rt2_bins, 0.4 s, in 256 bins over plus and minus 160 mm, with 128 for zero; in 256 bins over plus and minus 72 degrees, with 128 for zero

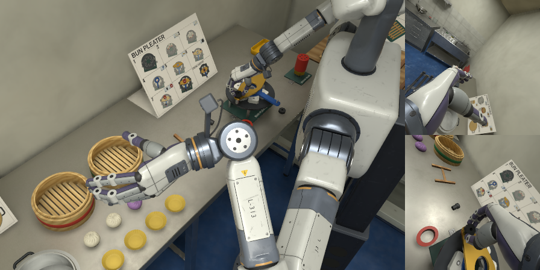R 401 -384 134, 0 0 -100, 95 32 0, 22, tips 15 27 124, 24 63 125, 6 64 125, -10 42 56, -22 42 51. L 438 474 666, 98 -4 -22, -3 -100 4, 96, tips 15 12 123, 21 -106 124, 4 -106 125, -13 -107 122, -28 -104 102. Base. Camera 158 839 1220, 20 -64 -74, -94 -35 4

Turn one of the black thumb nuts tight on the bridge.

0 129 127 128 127 128 75 237 128 128 128 128 128 128 128 128 128 128 128 128 128 128 128 128 128 128 128 128 128 0 128 128 128 128 128 128 128 128 128 128 128 128 128 128 128 128 128 128
